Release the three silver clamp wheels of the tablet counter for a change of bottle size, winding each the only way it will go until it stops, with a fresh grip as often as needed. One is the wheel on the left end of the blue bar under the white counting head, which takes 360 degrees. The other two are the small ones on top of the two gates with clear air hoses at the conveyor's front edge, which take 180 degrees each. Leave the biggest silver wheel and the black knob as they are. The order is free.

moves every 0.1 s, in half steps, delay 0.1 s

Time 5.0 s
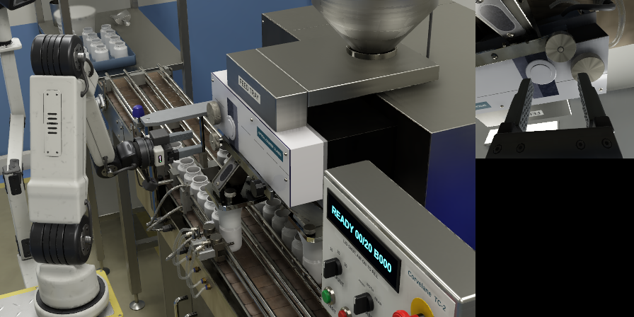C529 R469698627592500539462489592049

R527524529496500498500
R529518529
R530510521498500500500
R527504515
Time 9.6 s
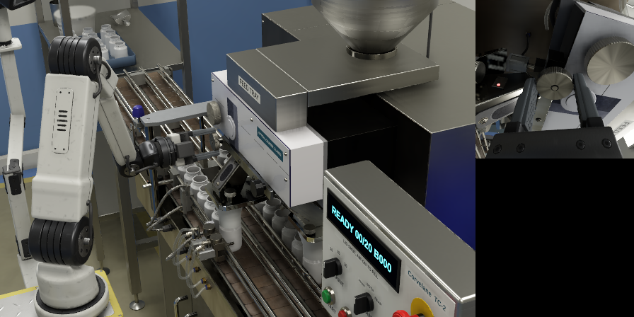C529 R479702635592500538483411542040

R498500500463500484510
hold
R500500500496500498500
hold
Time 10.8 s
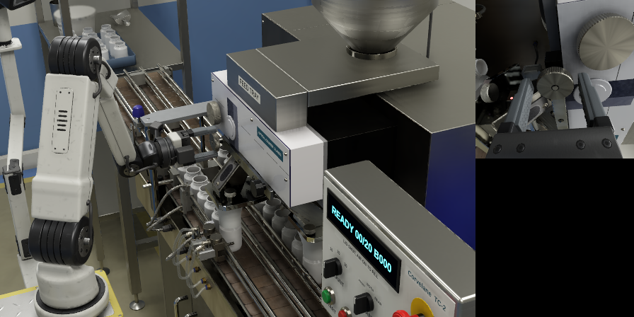C529 R478702635592500538503400495050

R500500500510500503490
R500500500502500500490
R500500500496500498490
R500500500465500487500
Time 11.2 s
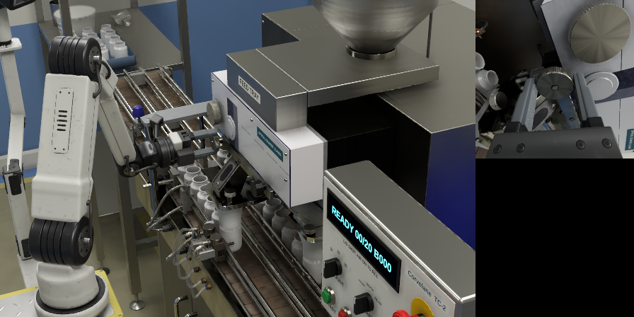C529 R479702635592500538507402482040

R500500500430500471500
R500500500411500463500
R500500500409500463500
R500500500417500466500
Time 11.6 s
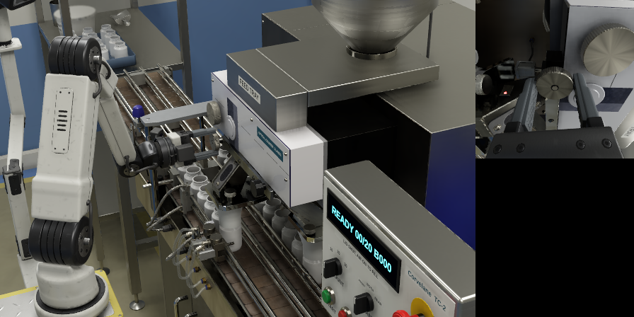C529 R479702635592500538490403523040

R500500500436500474500
R500500500458500482500
R500500500477500490500
hold
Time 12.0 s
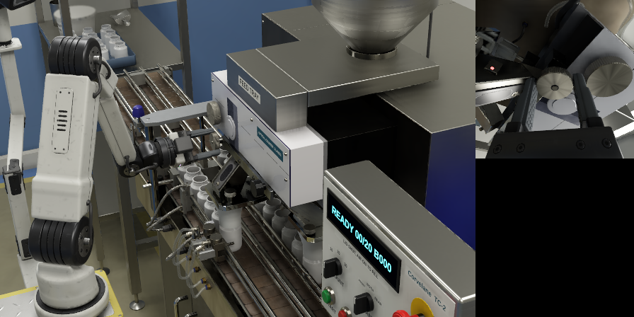C529 R479702635592500538473428564039

hold
R500500500496500498510
hold
R498500500
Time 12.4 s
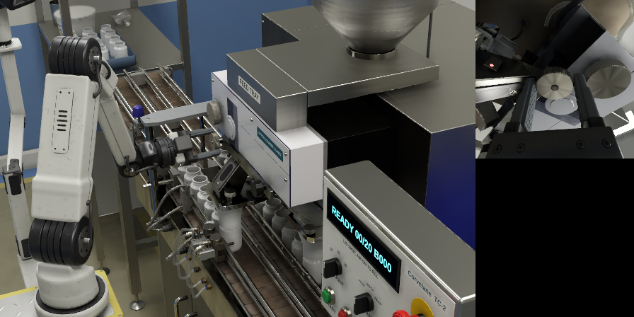C529 R479702635592500538473430566048

R484500494
R465500485502500502500
R462510480522506520500
R468520481550512543500
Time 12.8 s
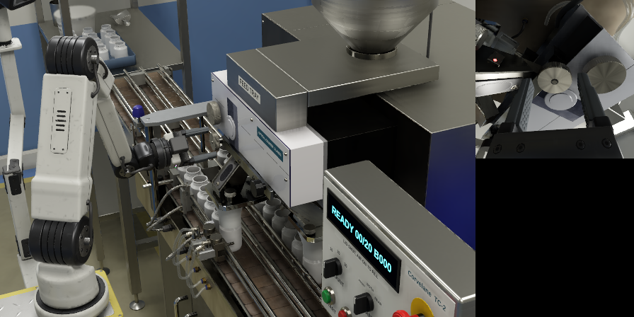C529 R475702633592500538473430566049

R476532482569520557500
R482542482576528564485
R488548483578538562500
R492552483579546558500
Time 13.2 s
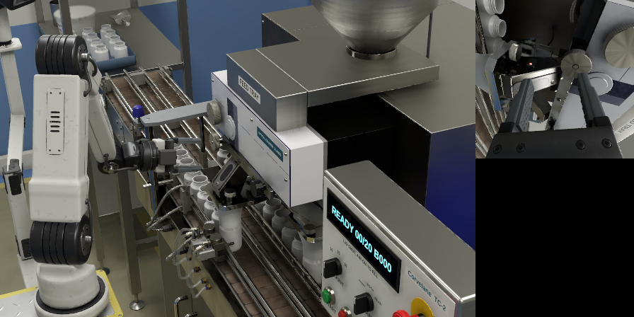C529 R469709629593520530512405529042

R492554483577554552500
R492554483576560546500
R494552483575566539500
R496552483573572533500
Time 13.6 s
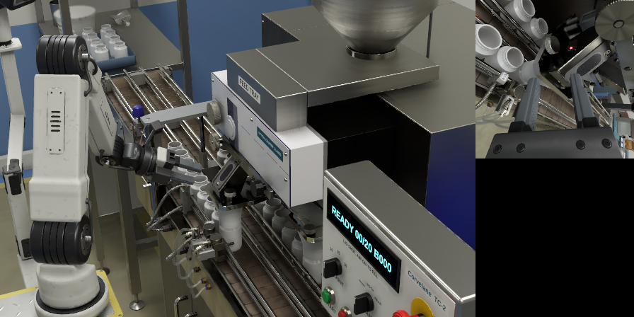C529 R467720626589544513545419463034

R495550485572576527500
R495548485568580523500
R497544486565584518500
R499542486561586514500
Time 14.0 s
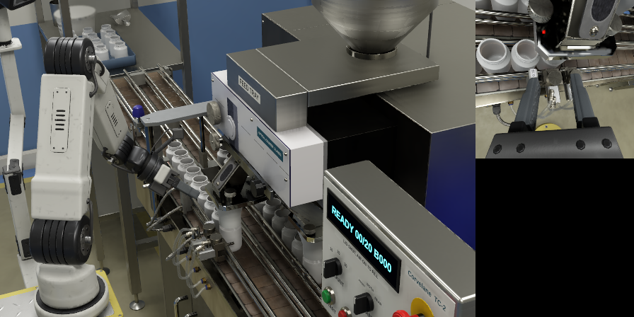C529 R466731622579561493522462410034

R501534488550572507500
R501524492536554503500
R500512496520530502500
hold
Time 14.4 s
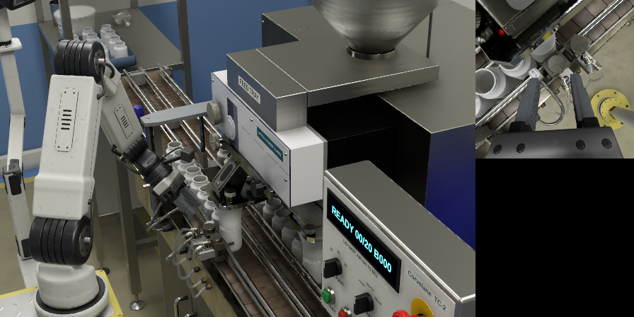C529 R466738620567571478472497404034

hold
R519522492
R538542486
R538540486
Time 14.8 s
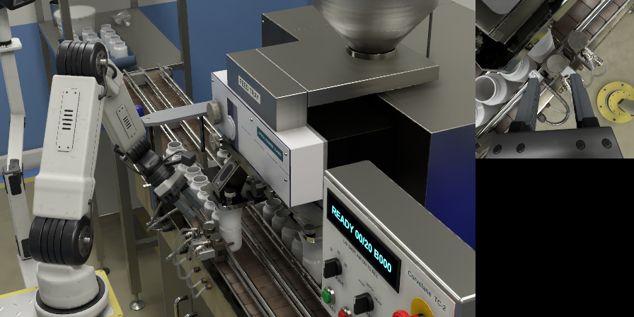C529 R468740619566572478468500405034

R525526492500500500500
R515516495
R510510497500500500466
R506506499
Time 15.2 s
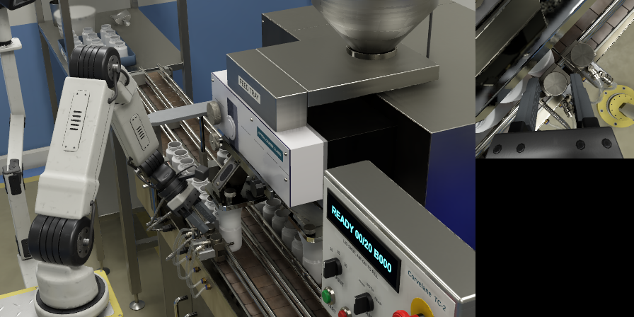C529 R474747617566572477468500405034

hold
hold
R502502500500494500500
R504502502500470500500
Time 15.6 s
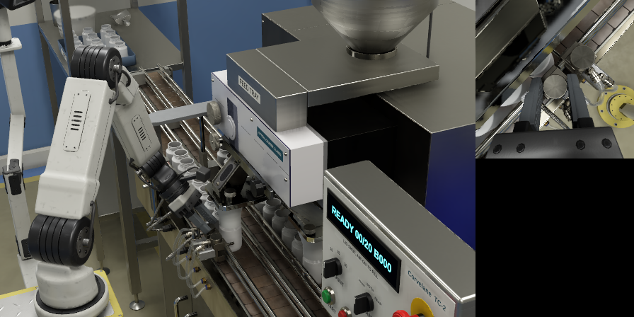C529 R474747617566572477468500405027

R504502502500444500500
R504502504500436500500
R504502504500440500500
R504502504500444500500
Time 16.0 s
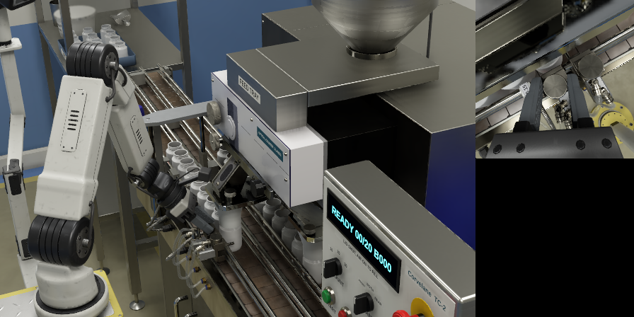C529 R474747617569572502503500400027

R504502504500446500500
R504502504500448500500
R504502504500452500500
R504502504500454500500
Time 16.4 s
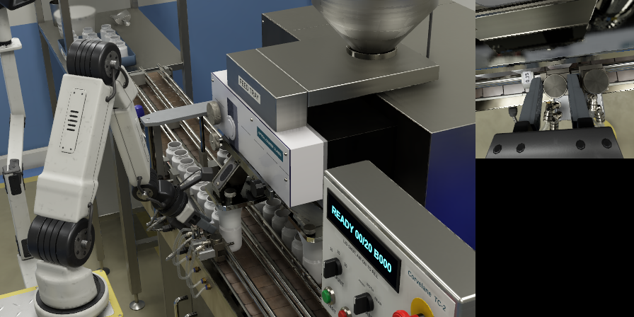C529 R474747618564572528540500408027

R502502504500456500500
R502502504500458500500
R502502504500466500500
R502502504500478500510
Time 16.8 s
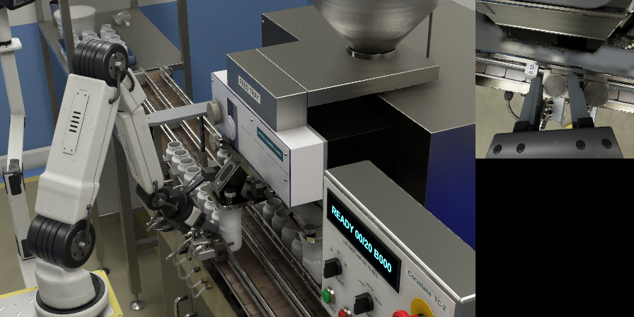C529 R474747618553572546566500424027

R502502504500488500507
hold
hold
R502498500500506500500
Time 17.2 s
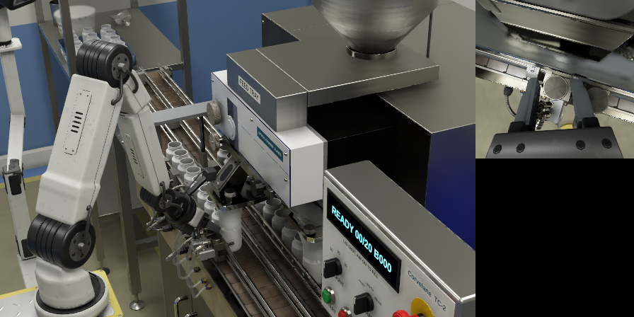C529 R474747619549572549571500429034

R502498498500520500500
R502500498500534500500
R500500498500542500500
R500500498500544500500
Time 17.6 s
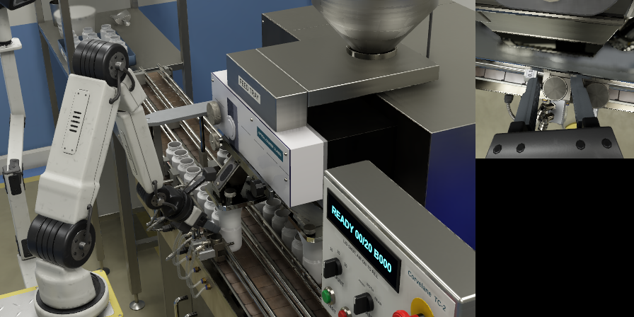C529 R474747618557572540557500418034

R500500498500544500500
R500500496500546500500
R502500496500548500500
R502502496500552500500
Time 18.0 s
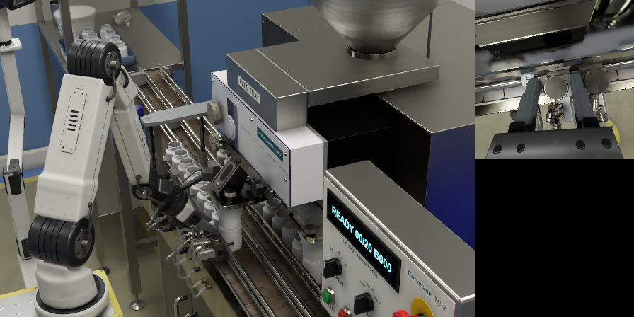C529 R475747618567572520528500404034

R500502496500556502500
R499500494500562502500
R499500494500562500500
R496502496500548500500
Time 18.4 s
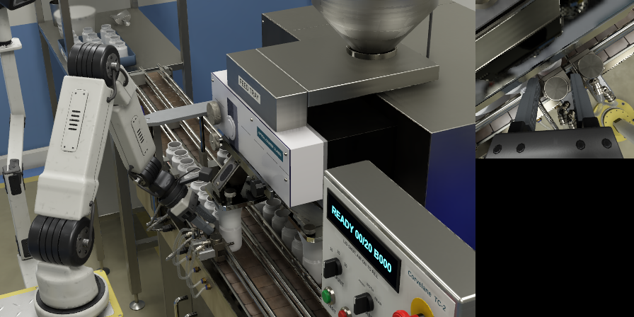C529 R475747617569572490486500401034

R498500498500528500466
R500500498500512500500
R500500500500504500500
hold
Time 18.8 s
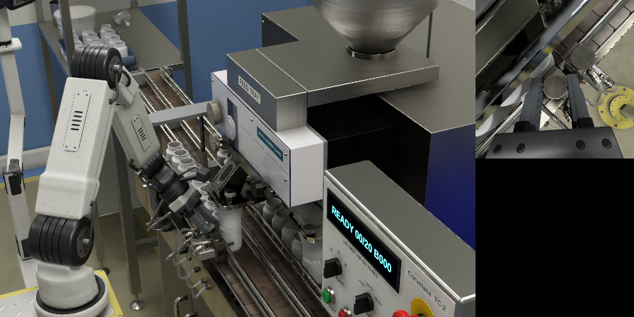C529 R474747617566572478468500405026

R500500500500496500500
R502500502500472500500
R504500504500446500500
R504500504500436500500
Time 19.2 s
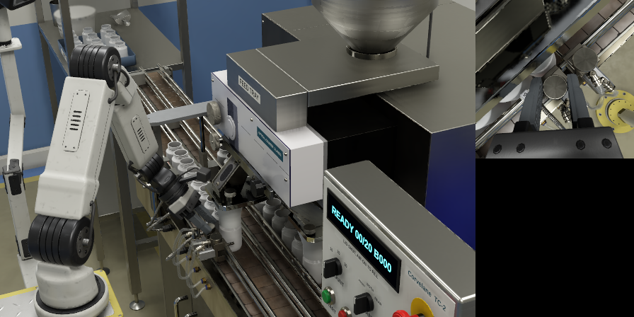C529 R474747617568572486481500402027

R502500504500438500500
R502500504500444500500
R502500504500448500500
R502500504500450500500
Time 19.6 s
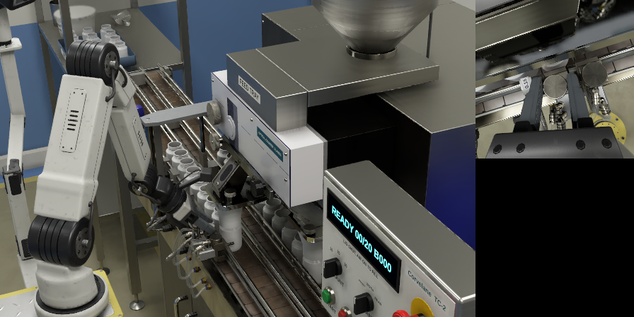C529 R474747618568572516523500403027

R502500504500452500500
R502500504500454500500
R502500504500454500500
R502500504500458500500
